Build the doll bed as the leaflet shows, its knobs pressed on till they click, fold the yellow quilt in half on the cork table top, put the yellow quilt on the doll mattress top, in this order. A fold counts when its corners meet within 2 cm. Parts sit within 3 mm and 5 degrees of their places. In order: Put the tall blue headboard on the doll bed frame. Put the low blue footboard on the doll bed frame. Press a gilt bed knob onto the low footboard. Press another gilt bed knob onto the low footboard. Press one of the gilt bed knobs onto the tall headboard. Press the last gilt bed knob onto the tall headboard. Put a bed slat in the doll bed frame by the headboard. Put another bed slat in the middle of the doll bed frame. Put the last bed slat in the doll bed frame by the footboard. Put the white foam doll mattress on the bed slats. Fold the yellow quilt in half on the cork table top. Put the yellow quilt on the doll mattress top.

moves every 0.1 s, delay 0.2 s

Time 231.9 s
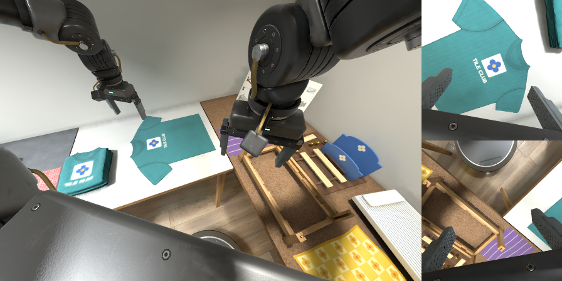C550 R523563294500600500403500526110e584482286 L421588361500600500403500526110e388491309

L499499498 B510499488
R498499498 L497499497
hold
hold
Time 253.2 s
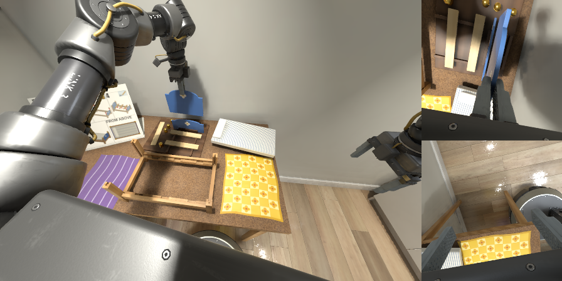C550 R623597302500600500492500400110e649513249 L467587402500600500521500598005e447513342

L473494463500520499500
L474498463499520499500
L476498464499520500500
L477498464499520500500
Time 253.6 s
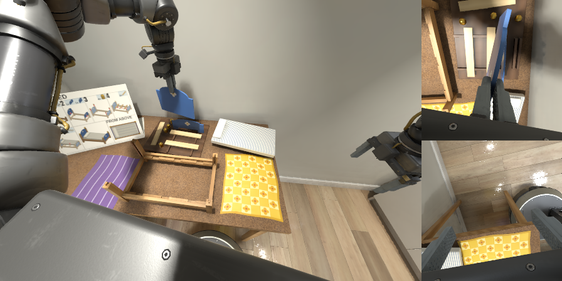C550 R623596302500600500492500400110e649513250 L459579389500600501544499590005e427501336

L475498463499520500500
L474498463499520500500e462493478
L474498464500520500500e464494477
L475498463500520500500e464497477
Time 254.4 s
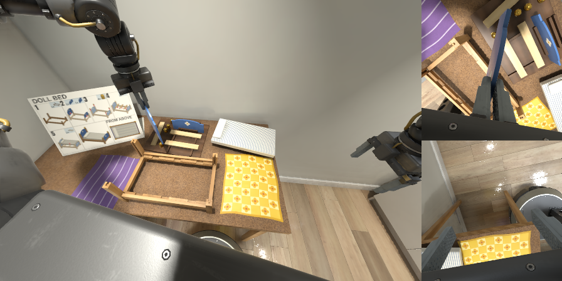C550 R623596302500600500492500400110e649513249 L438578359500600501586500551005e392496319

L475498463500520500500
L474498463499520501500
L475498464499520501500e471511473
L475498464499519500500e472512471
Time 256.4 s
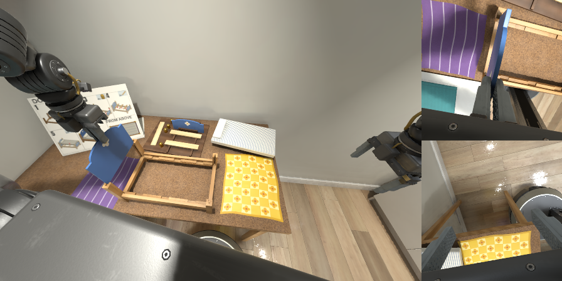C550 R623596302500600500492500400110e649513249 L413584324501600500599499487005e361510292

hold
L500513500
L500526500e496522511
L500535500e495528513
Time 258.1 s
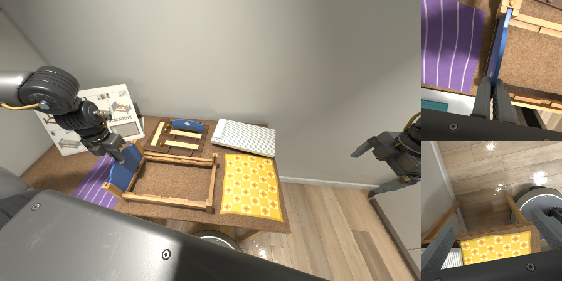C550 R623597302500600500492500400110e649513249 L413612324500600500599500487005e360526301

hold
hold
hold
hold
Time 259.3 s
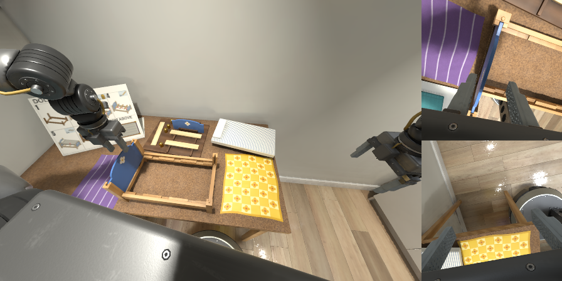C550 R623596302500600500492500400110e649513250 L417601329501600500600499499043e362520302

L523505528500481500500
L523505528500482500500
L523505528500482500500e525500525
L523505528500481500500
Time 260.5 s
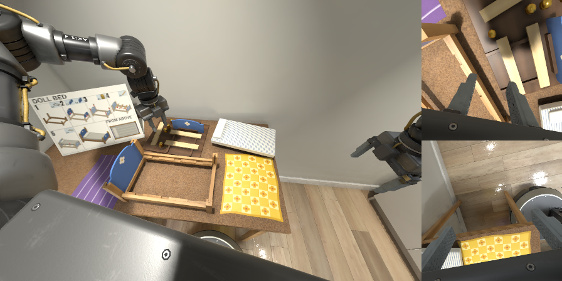C550 R623596302500600500492500400110e649513249 L446607365500600499570501572043e397515332

L523505528501482500500e532504514
L524505529501481500500
L523505528500481500500
L522506528500481500500
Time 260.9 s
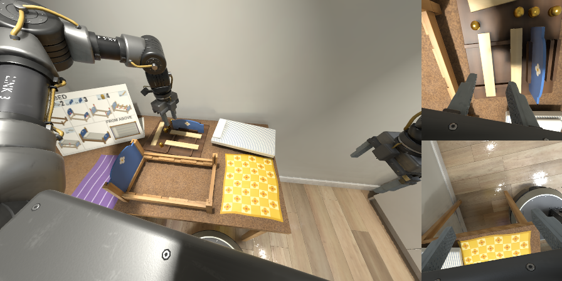C550 R623597302500600500492500400110e649513249 L455610376500600500548500588043e410517339

L521507526500483500500
L515513519501488500500
L509518511501493500500
L503514504
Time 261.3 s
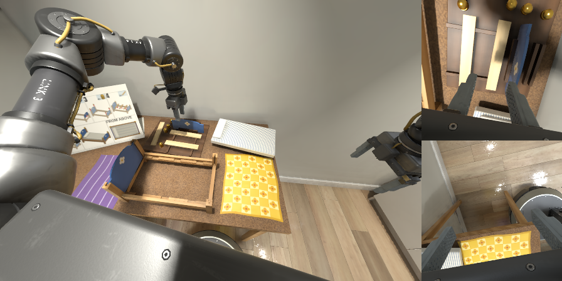C550 R623597302500600500492500400110e649513249 L464612387500600499524501597043e424522344

hold
hold
hold
L500500500
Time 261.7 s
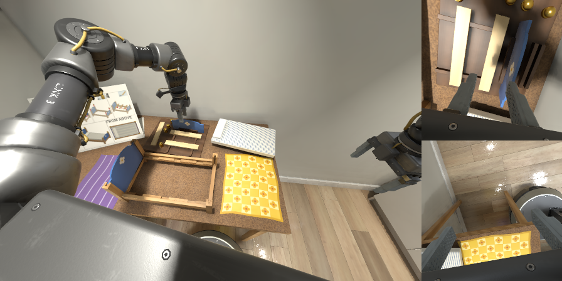C550 R623597302500600500492500400110e649513249 L466617389500600500520500598043e428526345

L501504506
L502512516
L504519523
L505522526
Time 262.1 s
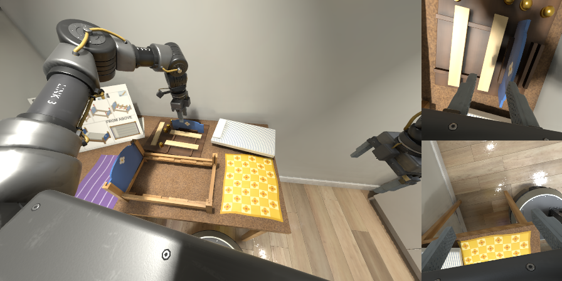C550 R623597302500600500492500400110e649513249 L466617390500600500520500598043e429526346

L504523521
L502524512501500499500
L500524504
L499524501
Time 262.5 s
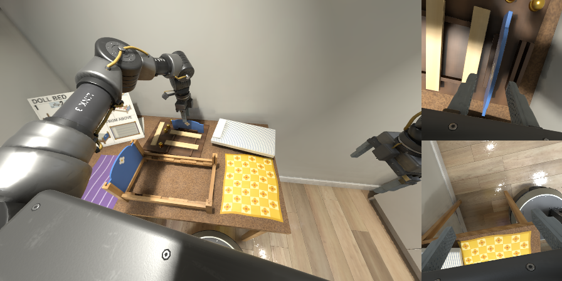C550 R623597302500600500492500400110e649513249 L467627400500600499520501598043e440535347

L499524500
L500522501
L500517500
hold
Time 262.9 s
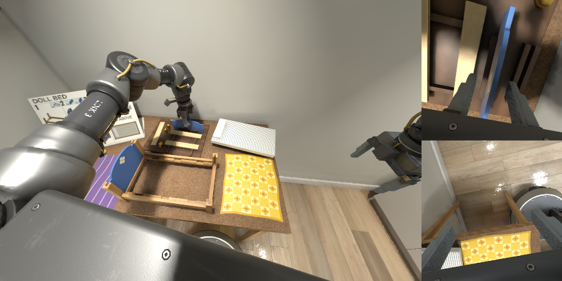C550 R623597302500600500492500400110e649513249 L468637401501600500520500598043e442543348

L500501500
hold
L500500500500500500460
L500500500500500500460
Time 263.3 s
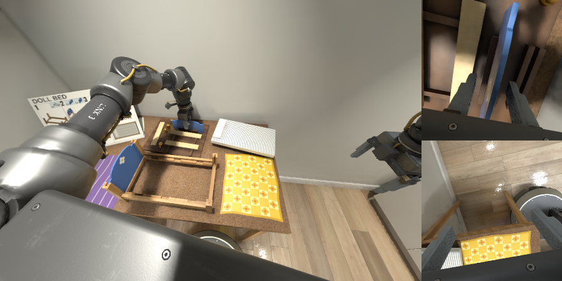C550 R623597302500600500492500400110e649513249 L468640401501600500520500598043e442546348

L500500500500500500460
L500499500500500500460
hold
hold
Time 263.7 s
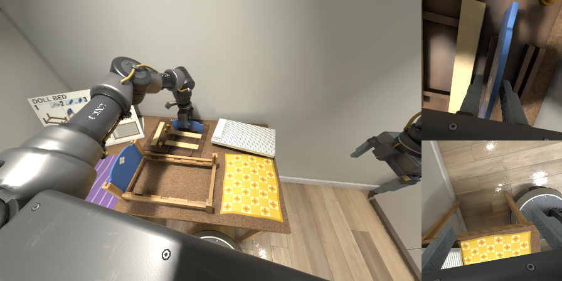C550 R623597302500600500492500400110e649513249 L468640401501600500520500598018e442546348

hold
hold
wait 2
L499487498
L499472495
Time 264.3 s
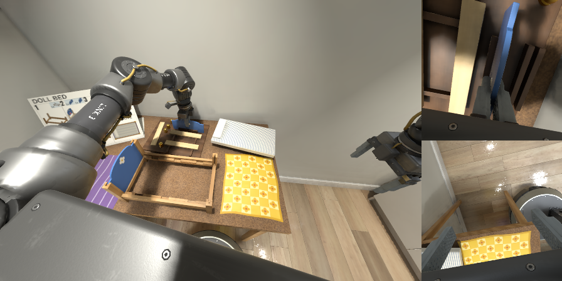C550 R623597302500600500492500400110e649513249 L468640401501600500520500598005e443546348

L497459487
L496454478
L496450475
L498452474499502500500
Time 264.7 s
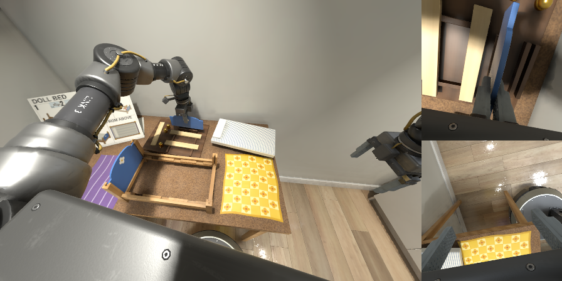C550 R623597302500600500492500400110e649513249 L467631398500600500520500598005e437538348

L505469471499509500500
L513486467499516500500
L517498465499519501500
L518498464499520500500
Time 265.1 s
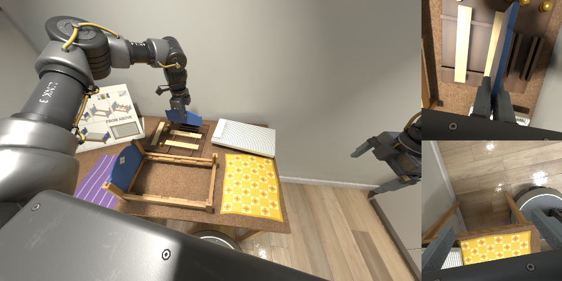C550 R623597302500600500492500400110e649513249 L467613388501600501525499597005e426525345

L517498464499520500500
L517498464500520500500
L517498464500520500500e504491498
L517498465499519500500
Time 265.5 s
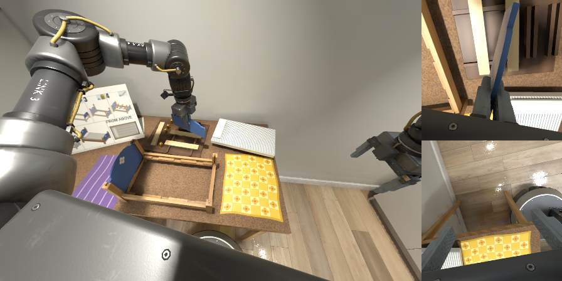C550 R623597302500600500492500400110e649513249 L474612373500600500551500586005e424522344

L518497464499519500500
L518498464499520500500
L517498464500520500500
L517498465500519500500
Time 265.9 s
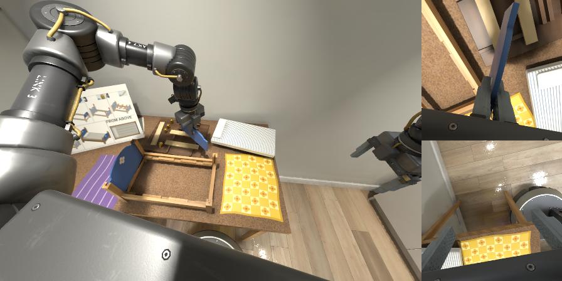C550 R623597302500600500492500400110e649513249 L481611358500600500573500569005e426519343

L517498465499519500500
L517497465499520500500
L517498465500520500500e522491498
L518498464500519500500
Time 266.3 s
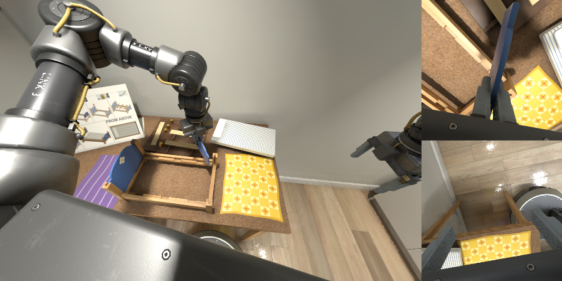C550 R623596302500600500492500400110e649513249 L489610342500600500591500542005e432517343

L517498464499519500500
L517497464499520500500
L517498465499520500500
L517499467500518500500
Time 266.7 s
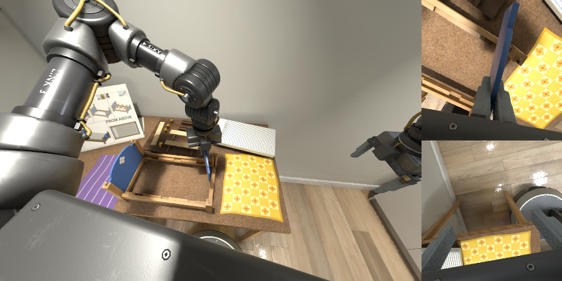C550 R623596302500600500492500400110e649513249 L496609327500600500599500515005e442514343

L514503473500515499500
L509507481500510499500
L504506490499505500500
hold
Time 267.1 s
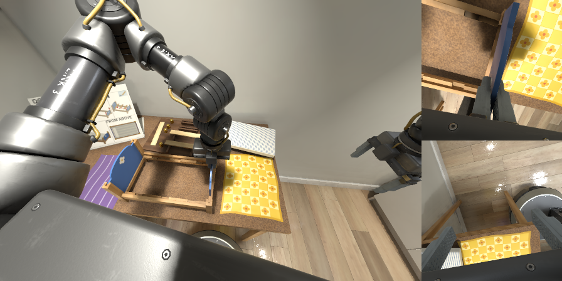C550 R623597302500600500492500400110e649513250 L502610315500600500600500491005e454513341

hold
hold
hold
L499506500
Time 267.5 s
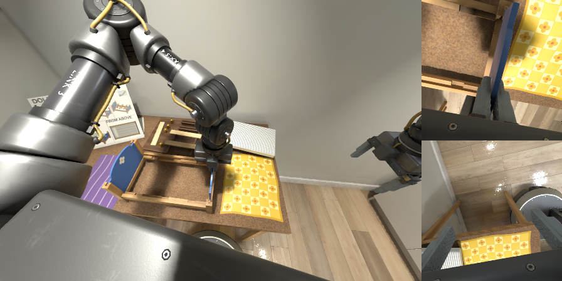C550 R623596302500600500492500400110e649513249 L503611313500600499599500488005e456514341

L498512500501500500500
L498513500
L499509500
L500504500
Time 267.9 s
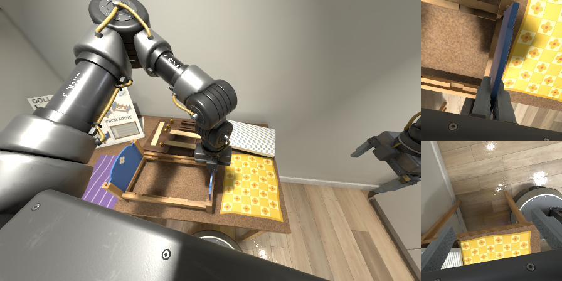C550 R623596302500600500492500400110e649513249 L503614313500600500599500488005e457516342

hold
hold
L500511500
L500523500e506518504
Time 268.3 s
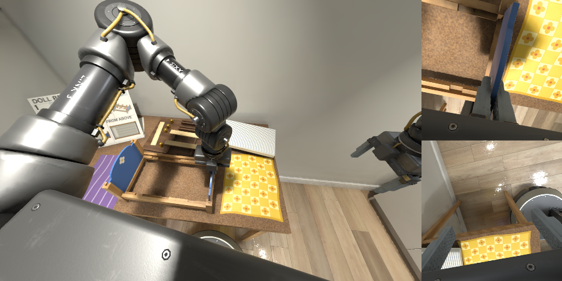C550 R623596302500600500492500400110e649513249 L503616313500600500599500488005e458518342

L500530500e507524505
L500529500e507524504
L500522499e505519503
L500515500e503513502
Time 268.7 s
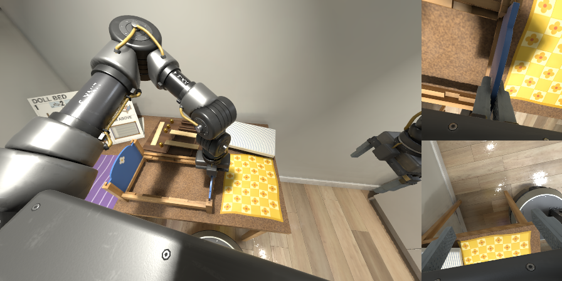C550 R623596302500600500492500400110e649513249 L503625313500600500599500488005e459524343

L500511500
L500509500
hold
L500502500
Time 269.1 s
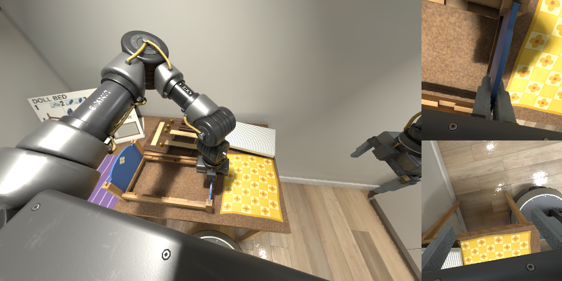C550 R623597302500600500492500400110e649513249 L503631313500600500599500488005e461531345

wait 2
L500502500500500500524
hold
L500501500
hold
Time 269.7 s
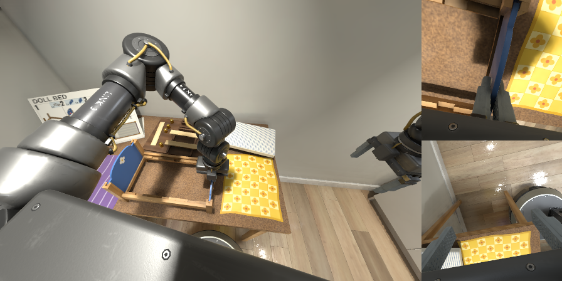C550 R623597302500600500492500400110e649513249 L503632313500600500599500488009e461532345

hold
hold
hold
hold
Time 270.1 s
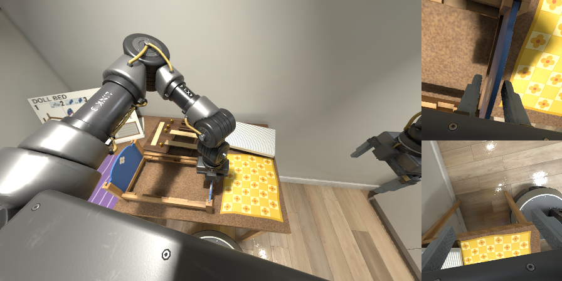C550 R623597302500600500492500400110e649513249 L503632313500600500599500488029e461532345

L500484500
L499467500
L498455503500498499500
L495456507499494499506
L489472517499489498500
